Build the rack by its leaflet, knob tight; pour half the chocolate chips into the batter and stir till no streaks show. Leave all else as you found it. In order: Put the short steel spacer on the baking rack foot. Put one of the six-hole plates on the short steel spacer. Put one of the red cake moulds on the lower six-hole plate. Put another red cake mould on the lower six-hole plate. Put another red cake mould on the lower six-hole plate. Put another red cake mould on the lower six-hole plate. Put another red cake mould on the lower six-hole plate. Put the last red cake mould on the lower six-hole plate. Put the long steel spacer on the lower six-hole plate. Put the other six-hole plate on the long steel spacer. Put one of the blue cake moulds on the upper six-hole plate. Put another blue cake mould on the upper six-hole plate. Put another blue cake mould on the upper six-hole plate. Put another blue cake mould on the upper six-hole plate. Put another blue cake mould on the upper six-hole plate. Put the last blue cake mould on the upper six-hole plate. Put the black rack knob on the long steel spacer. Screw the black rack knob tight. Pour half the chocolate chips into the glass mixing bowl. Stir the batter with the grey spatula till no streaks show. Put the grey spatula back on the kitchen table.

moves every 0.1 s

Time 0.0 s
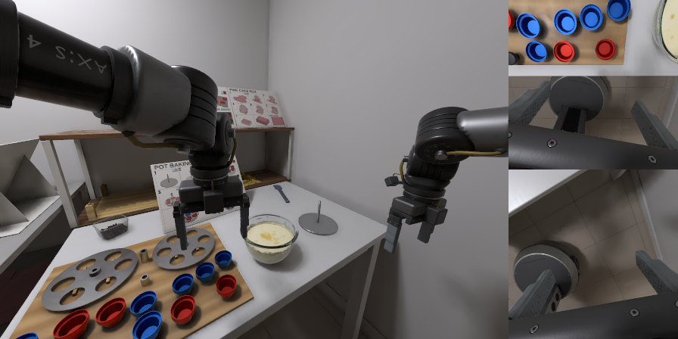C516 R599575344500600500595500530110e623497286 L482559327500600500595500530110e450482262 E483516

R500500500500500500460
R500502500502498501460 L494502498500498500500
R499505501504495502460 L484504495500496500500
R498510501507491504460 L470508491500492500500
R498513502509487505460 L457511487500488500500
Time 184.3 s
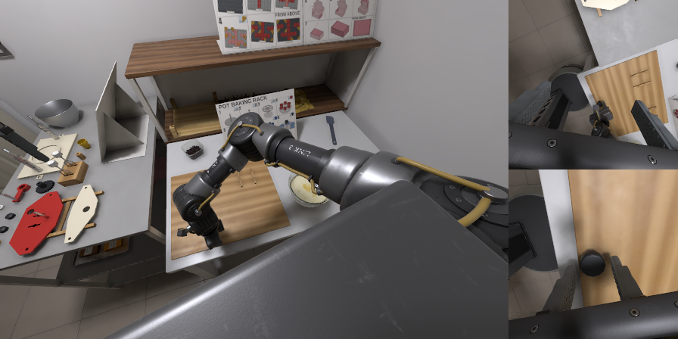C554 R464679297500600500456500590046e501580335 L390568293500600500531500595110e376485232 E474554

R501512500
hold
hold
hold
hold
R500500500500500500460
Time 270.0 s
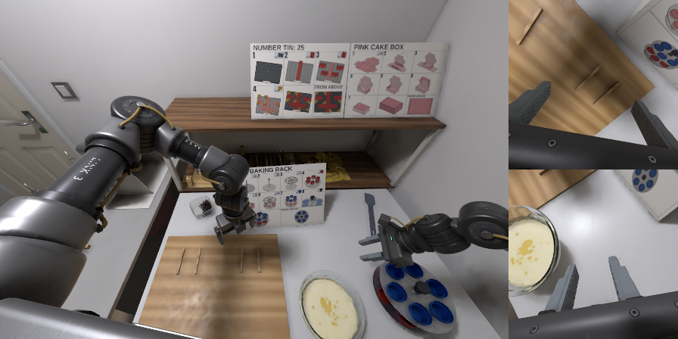C543 R592648312455588516532499595042e658562256 L487649327500600500585500553110e437548341 E509543

hold
hold
hold
hold
R500500500
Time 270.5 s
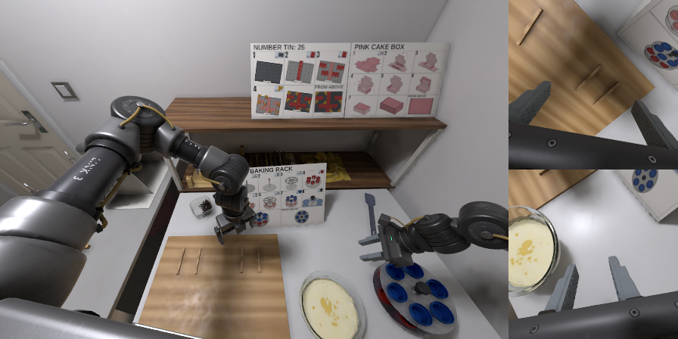C543 R592648312455588516532500595042e658562256 L487649327500600500585500553110e437548341 E509543

hold
E498502
E483515
E462532
E450543
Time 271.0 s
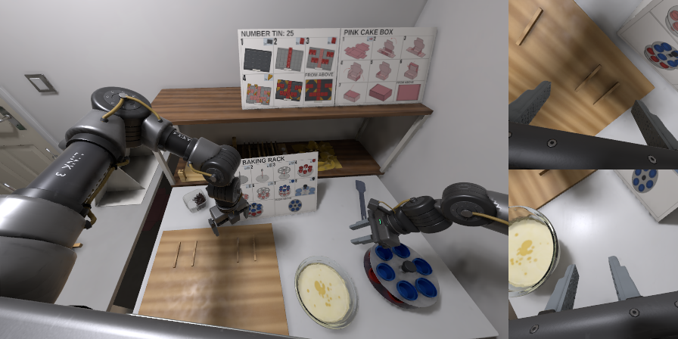C547 R585647320453588512524500597042e655561269 L479648326500600500580500559110e428546336 E504547

E458537
hold
hold
hold
hold
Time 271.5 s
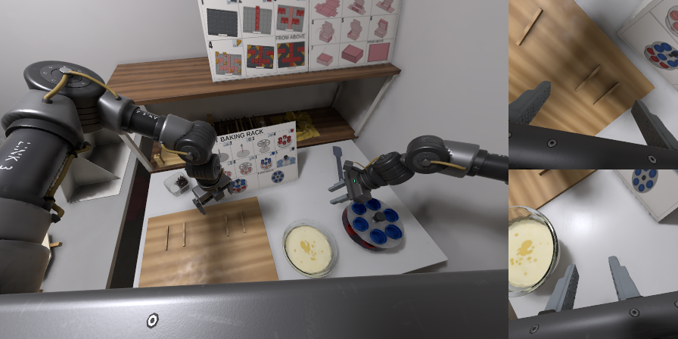C553 R574645331452588506512500599042e650559288 L468646324500600500573500568110e417544328 E498553

hold
hold
R504503506501495497500
R510507513501489494500
R518513523502482490500
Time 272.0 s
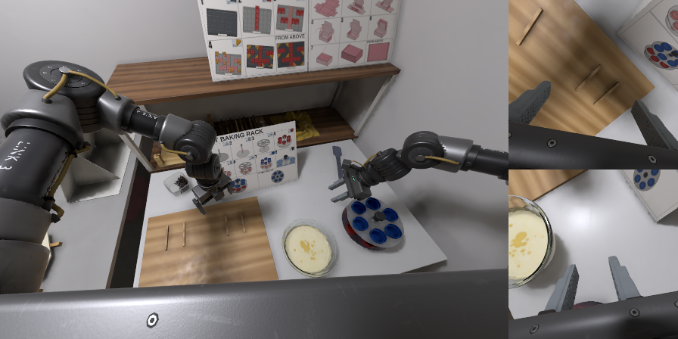C553 R577646334456590503503498600042e648559291 L468646324500600500573500568110e416544328 E497553

R524518530503477487500
R528520535504473485500
R530521537504470484500
R531520537504470484500
R531520538505471484500e464497538
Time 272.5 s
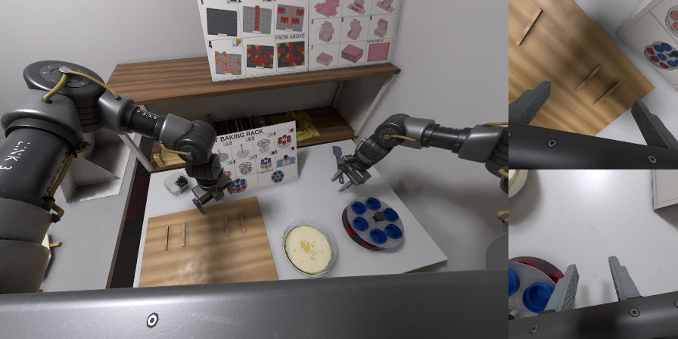C553 R591656351480598494457497590042e635559308 L468646324500600500573500568110e417544327 E497553

R530520539507471485500
R530520541509470486500
R530520541512470488500
R529520542514471490500
R529520542515471491500
